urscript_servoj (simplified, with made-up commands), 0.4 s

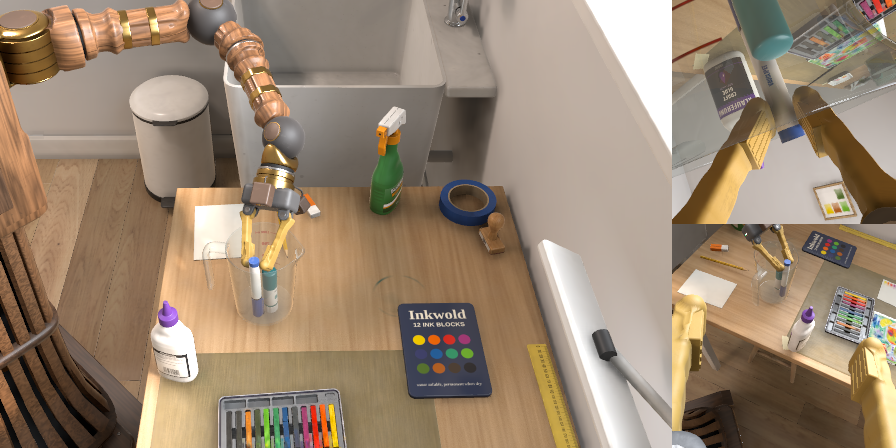R joints 136 52 74 132 105 29 29, 377 -29 399, 37 79 -49, 87 -48 -11, 100. L joints 92 70 75 93 137 40 103, 537 299 137, 40 -69 -61, 91 38 17, 15. Torso joints 327. Camera 1199 -274 1062, -47 54 -69, 74 68 3
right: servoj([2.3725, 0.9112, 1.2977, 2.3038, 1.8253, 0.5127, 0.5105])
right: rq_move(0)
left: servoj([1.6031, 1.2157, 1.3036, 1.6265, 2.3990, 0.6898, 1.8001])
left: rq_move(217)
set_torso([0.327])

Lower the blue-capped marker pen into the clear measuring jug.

left: servoj([1.5738, 1.2088, 1.3024, 1.6165, 2.4130, 0.6712, 1.7687])
left: rq_move(255)
